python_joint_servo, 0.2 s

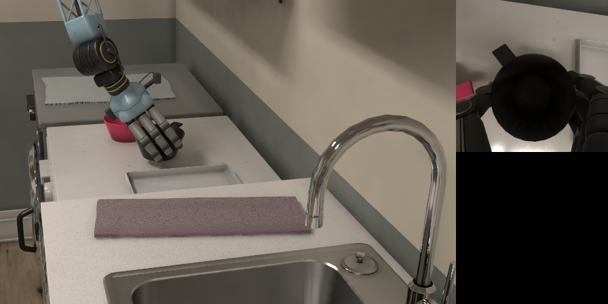R joints -22 59 -26 112 -36 -29 136, 790 16 62, 56 5 -83, 10 -100 1, 113, tips 0 -69 176, 30 67 178, 0 67 178, -30 59 178. Torso joints 692. Camera 468 -1684 730, 27 89 -38, 96 -28 3
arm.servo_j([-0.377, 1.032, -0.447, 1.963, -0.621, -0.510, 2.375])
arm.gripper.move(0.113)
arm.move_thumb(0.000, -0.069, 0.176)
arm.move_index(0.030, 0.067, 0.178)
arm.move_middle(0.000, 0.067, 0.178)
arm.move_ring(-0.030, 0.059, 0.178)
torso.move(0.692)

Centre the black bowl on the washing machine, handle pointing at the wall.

arm.servo_j([-0.512, 1.058, -0.501, 1.947, -0.324, -0.350, 2.486])
arm.gripper.move(0.099)
arm.move_thumb(0.000, -0.055, 0.177)
arm.move_index(0.030, 0.052, 0.179)
arm.move_middle(0.000, 0.055, 0.179)
arm.move_ring(-0.030, 0.053, 0.178)
